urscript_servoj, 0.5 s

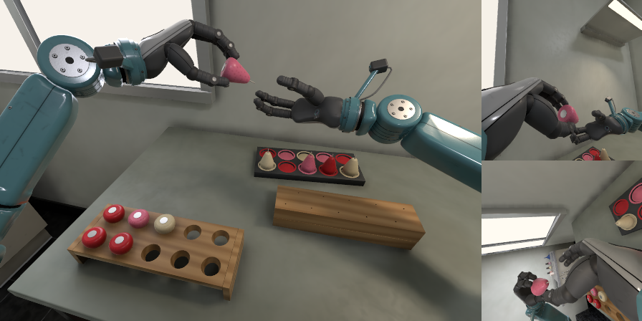R joints 63 65 -45 106 139 -26 82, 582 -197 280, 15 88 45, 74 20 -64, 66, tips 15 6 124, 21 87 125, 4 87 125. L joints 83 7 -40 75 93 -45 8, 592 -113 327, -15 -86 -48, -65 45 -61, 33, tips 15 -20 124, 24 -68 125, 6 -68 125. Torso joints 216. Base. Head -16 38. Camera 191 -24 442, 76 -22 -61, -28 -96 0
servoj([1.0980, 1.1429, -0.7825, 1.8422, 2.4187, -0.4598, 1.4371]) # right
rq_move(80) # right
set_thumb([0.015, 0.006, 0.124]) # right
set_index([0.021, 0.087, 0.125]) # right
set_middle([0.004, 0.087, 0.125]) # right
servoj([1.4555, 0.1273, -0.6999, 1.3168, 1.6249, -0.7940, 0.1381]) # left
rq_move(168) # left
set_thumb([0.015, -0.020, 0.124]) # left
set_index([0.024, -0.068, 0.125]) # left
set_middle([0.006, -0.068, 0.125]) # left
set_torso([0.216])
set_base([0.000, 0.000, 0.0000])
set_head([-0.2806, 0.6617])

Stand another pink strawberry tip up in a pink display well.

servoj([1.1227, 1.1199, -0.8061, 1.8581, 2.3955, -0.4199, 1.4786]) # right
rq_move(78) # right
servoj([1.4563, 0.1250, -0.6983, 1.3108, 1.6274, -0.7952, 0.1325]) # left
rq_move(206) # left
set_thumb([0.016, -0.037, 0.121]) # left
set_index([0.023, -0.060, 0.123]) # left
set_middle([0.006, -0.059, 0.122]) # left
set_head([-0.2829, 0.6599])
